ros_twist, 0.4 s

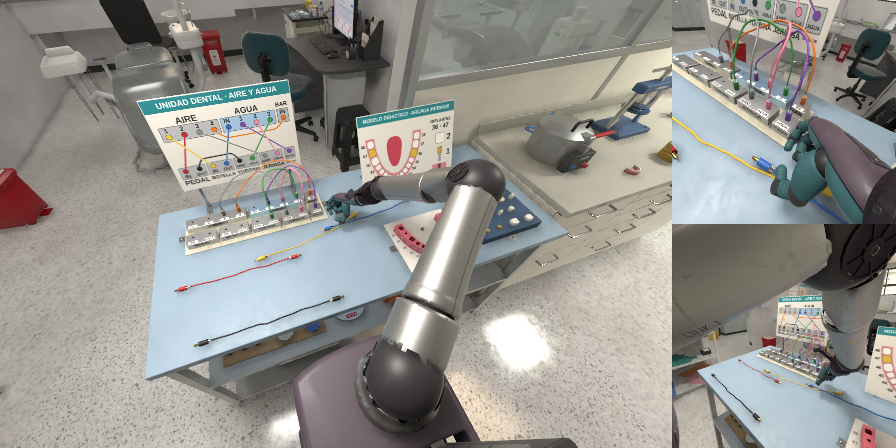R 626 -80 860, -13 44 -89, 96 28 0, 12, tips 17 28 107, 18 66 107, 6 43 74, -10 40 66, -21 39 59. Base. Camera 15 126 1606, 60 -21 -77, -33 -94 0

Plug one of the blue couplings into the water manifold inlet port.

twist: {linear: {x: -0.017, y: 0.046, z: -0.064}, angular: {x: 0.04, y: 0.02, z: -0.33}}
gripper: {position: 0.007}
thumb: {thumb_x: 0.001, thumb_y: 0.004, thumb_z: -0.002}
index: {index_x: 0.001, index_y: -0.004, index_z: -0.002}
middle: {middle_x: 0.000, middle_y: 0.000, middle_z: 0.000}
ring: {ring_x: 0.000, ring_y: 0.000, ring_z: 0.000}
little: {little_x: 0.000, little_y: 0.000, little_z: 0.000}
cmd_vel: {linear: {x: 0.000, y: 0.000}, angular: {z: 0.000}}
